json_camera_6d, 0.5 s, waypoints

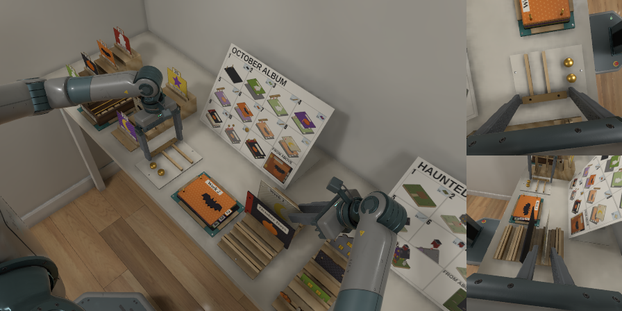R 173 152 906, -47 14 87, 71 -53 47, 30. L -233 -32 1161, 2 68 73, -71 53 -47, 121. Base. Camera 922, 5 -63 -78
{"right": {"position": [0.173, 0.152, 0.906], "rotation": [-0.527, -0.837, -0.149, 0.707, -0.529, 0.470], "gripper": 0.030}, "left": {"position": [-0.233, -0.032, 1.161], "rotation": [0.708, 0.504, -0.495, -0.706, 0.528, -0.472], "gripper": 0.121}, "base": [0.000, 0.000, 0.000]}

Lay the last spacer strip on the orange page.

{"right": {"position": [0.173, 0.152, 0.906], "rotation": [-0.527, -0.837, -0.149, 0.707, -0.529, 0.470], "gripper": 0.030}, "left": {"position": [-0.233, -0.033, 1.159], "rotation": [0.708, 0.504, -0.495, -0.706, 0.529, -0.472], "gripper": 0.105}, "base": [0.000, 0.000, 0.000]}
